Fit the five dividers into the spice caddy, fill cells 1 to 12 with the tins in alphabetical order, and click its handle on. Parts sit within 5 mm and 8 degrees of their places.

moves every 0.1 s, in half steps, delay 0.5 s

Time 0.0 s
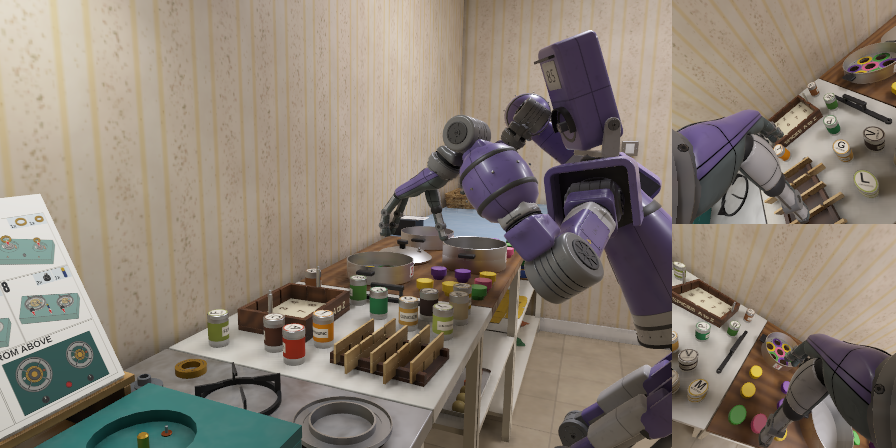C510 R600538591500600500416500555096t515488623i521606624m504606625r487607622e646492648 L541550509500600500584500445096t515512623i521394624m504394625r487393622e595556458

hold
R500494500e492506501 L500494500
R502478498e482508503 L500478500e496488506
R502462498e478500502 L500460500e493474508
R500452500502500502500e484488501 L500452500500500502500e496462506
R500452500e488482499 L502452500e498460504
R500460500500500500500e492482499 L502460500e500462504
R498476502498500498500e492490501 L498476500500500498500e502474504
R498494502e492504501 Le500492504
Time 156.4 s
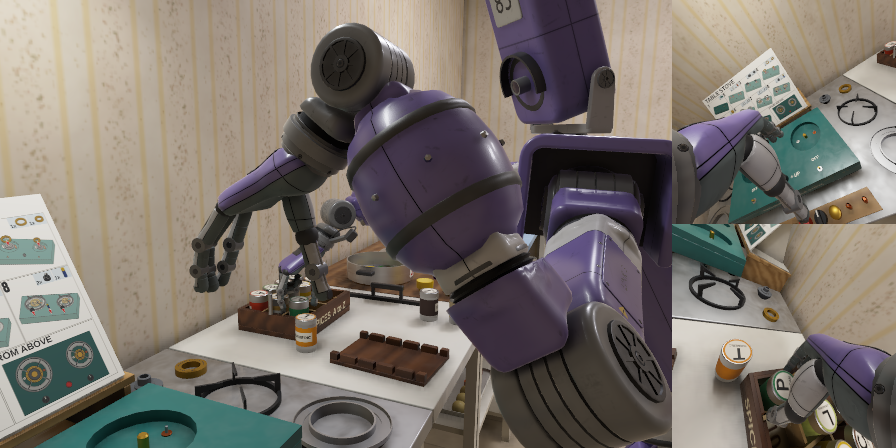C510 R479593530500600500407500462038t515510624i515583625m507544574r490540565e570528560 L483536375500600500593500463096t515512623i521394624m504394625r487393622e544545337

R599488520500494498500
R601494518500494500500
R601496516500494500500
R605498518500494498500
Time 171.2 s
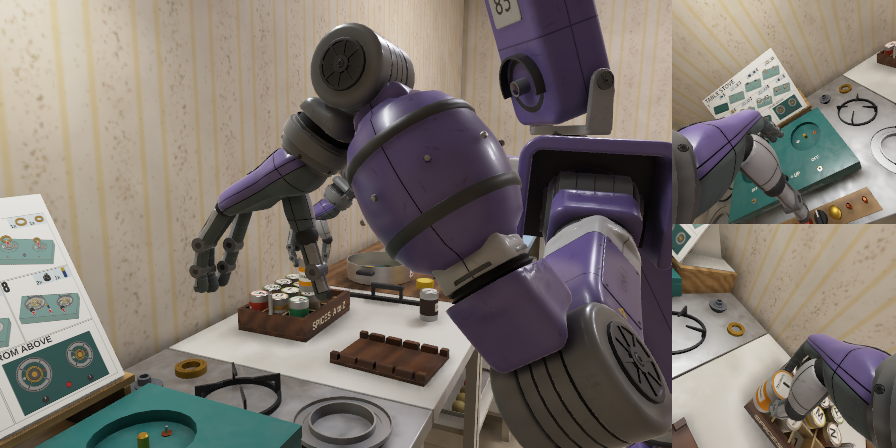C510 R487565525500600500400500508025t515519624i516573626m506544564r490541557e575519564 L483536375500600500593500463096t515512623i521394624m504394625r487393622e544545337

R508546555502482500500
R506540531502488500500
R501516510
hold
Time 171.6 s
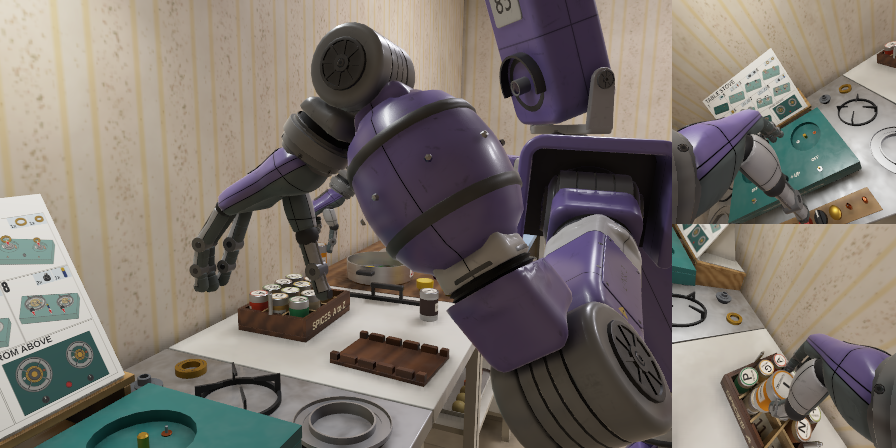C510 R490567547500600499401500488025t515519624i516573626m506545563r490542556e586521569 L483536375500600500593500463096t515512623i521394624m504394625r487393622e544545337

hold
hold
hold
hold
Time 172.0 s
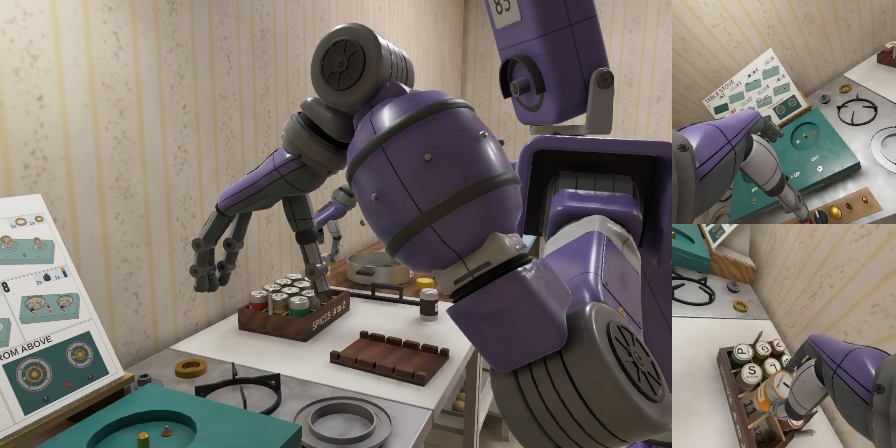C510 R491574555500600500402500479025t515519624i516573626m506545563r490542556e588525569 L483536375500600500593500463096t515512623i521394624m504394625r487393622e544545337

hold
R498518500500500498500
R498538500
R498542498
R500536500t502518497r499501499
R500528500
R502528500
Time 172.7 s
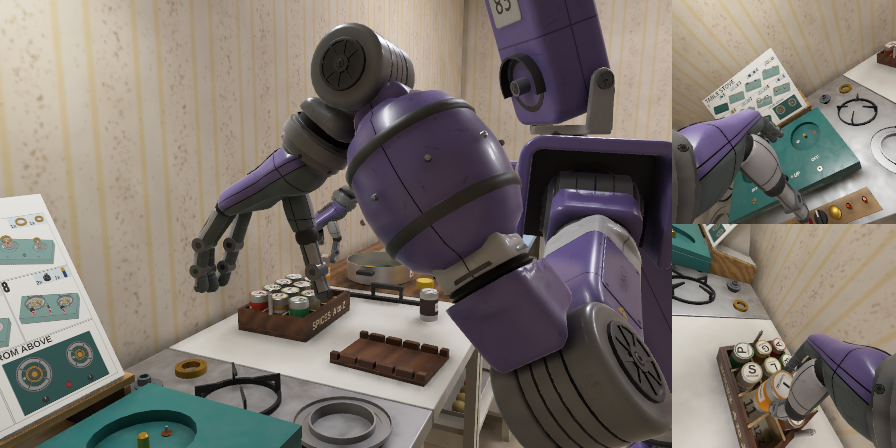C510 R491575555500600500402500479025t515519624i516573626m506545563r490542556e588526569 L483536375500600500593500463096t515512623i521394624m504394625r487393622e544545337

R500532500
R500540500
R500538500
R500532500
